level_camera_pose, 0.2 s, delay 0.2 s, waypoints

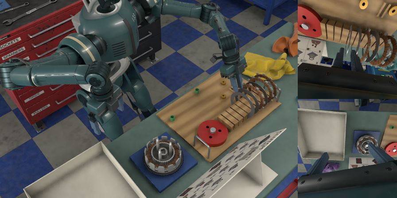R -182 845 673, 0 100 0, 59 0 81, 110. L 319 1013 954, 27 91 -33, 77 0 64, 20. Base. Camera 2032, -4 74 67, 100 6 0
R455711418500600500559500581110 L580753489527591467577500564020 B500500500

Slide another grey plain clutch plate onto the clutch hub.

L582761486527591468577500564020
